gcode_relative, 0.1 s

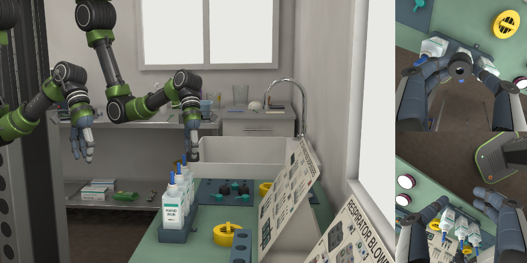R 392 -195 283, 0 0 -100, -91 42 0, 41, tips 0 -30 145, 12 29 147, -12 28 146. L 575 101 240, -1 2 -100, 64 -77 -2, 34, tips 0 25 145, 12 -26 146, -12 -26 147. Base. Camera 1266 -1051 592, -49 85 -20, 87 50 -2

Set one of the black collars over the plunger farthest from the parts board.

T1 G91 G1 X0.0 Y-0.3 Z-0.1 A0.0 B0.0 C0.0 S41.3
T2 G91 G1 X-0.1 Y-25.5 Z6.6 A-0.2 B0.2 C0.4 S18.8
